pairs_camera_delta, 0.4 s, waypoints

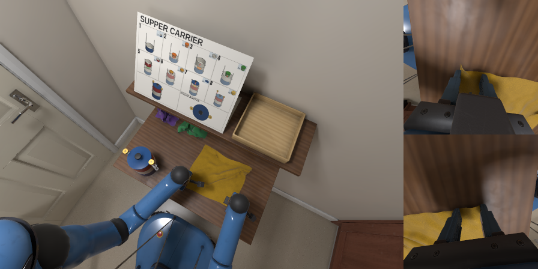R 146 348 968, 1 36 93, -47 82 -32, 40. L -85 245 1007, 1 36 93, 47 -83 31, 40. Base. Camera 1037, 2 -40 -92

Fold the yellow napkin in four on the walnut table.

R: position x=+1 y=-1 z=+3 rotation rx=+0.6 ry=+0.3 rz=-0.1 grip=-5 | L: position x=+1 y=+0 z=+4 rotation rx=+0.1 ry=+0.1 rz=+0.0 grip=-5 | base forward=+0 left=+1 turn_left=+0.0
